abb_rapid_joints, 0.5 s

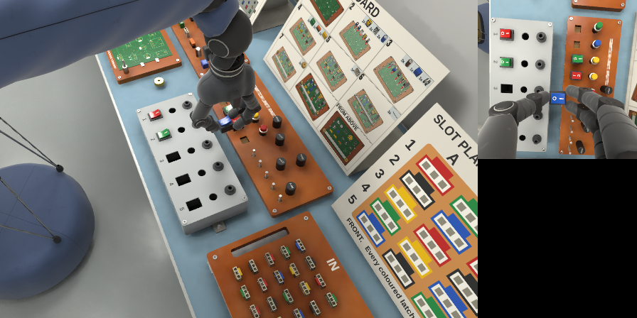R joints -25 120 17 106 -65 28 131, 657 -571 108, 3 14 -99, 99 -12 2, 27, tips 0 -25 176, 15 24 178, -15 25 178. Torso joints 565. Base. Camera 394 -1055 779, 29 48 -83, 85 -52 1
MoveAbsJ [-25.1,120.4,17.3,106.4,-64.6,28.5,131.2], vmax, fine, tool0;
g_MoveTo 26.8;
Set_thumb [0.0,-24.7,176.4];
Set_index [15.2,24.4,178.4];
Set_middle [-15.2,24.8,177.6];
Set_torso [565.2];
Set_base [0.0,0.0,0.0];

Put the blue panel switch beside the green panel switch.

MoveAbsJ [-10.9,116.7,8.2,121.4,-70.5,21.8,136.8], vmax, fine, tool0;
g_MoveTo 12.3;
Set_thumb [0.0,-20.6,175.0];
Set_index [15.2,20.7,177.5];
Set_middle [-15.2,21.9,176.9];
Set_torso [566.0];
Set_base [0.0,-0.1,0.0];
